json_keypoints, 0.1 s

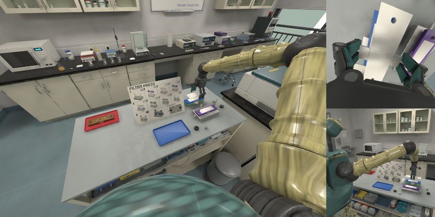R 812 -495 115, 0 0 -100, -98 -20 0, 99. Base. Head -14 44. Camera 131 -20 687, 70 -17 -70, -24 -97 0
{"arm": {"points": [811.6, -495.1, 234.6, 870.0, -483.0, 114.6, 753.3, -506.6, 114.5]}, "base": [0.0, 0.0, 0.000], "head": [-0.241, 0.768]}

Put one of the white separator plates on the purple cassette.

{"arm": {"points": [772.6, -503.7, 262.9, 825.6, -492.6, 142.7, 718.3, -513.7, 143.2]}, "base": [0.1, 0.0, 0.001]}
